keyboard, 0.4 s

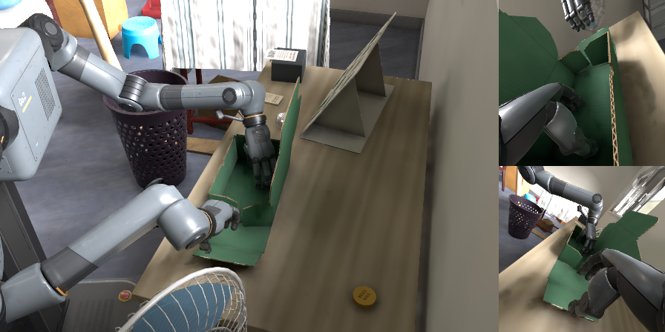R -91 825 745, 5 98 17, 39 -18 90, 54, tips 16 12 124, 27 82 124, 6 82 124, -16 82 121. L 6 908 1041, 1 100 -1, -31 1 95, 71, tips 17 -2 123, 27 -89 125, 6 -89 124, -16 -90 121. Base. Camera 926, -1 64 76, 100 2 0

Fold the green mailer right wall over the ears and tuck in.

R> a9 f8 s22 i8 e1 l2 L> x1
